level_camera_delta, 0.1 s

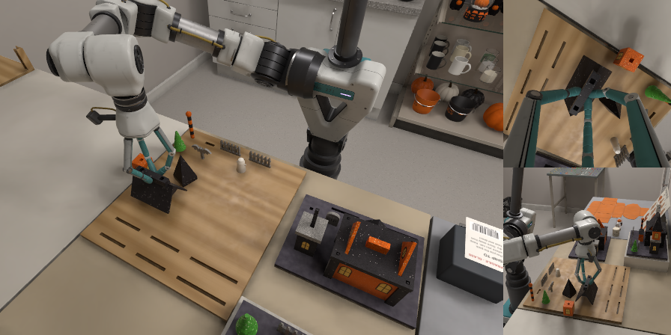R -227 539 472, -1 100 0, 46 1 89, 10, tips 0 -18 199, 6 5 197, -5 5 197. Base. Camera 651, 1 74 68, 100 -1 0

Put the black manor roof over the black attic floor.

R522446492500500500490t500518494i497487496m503486496
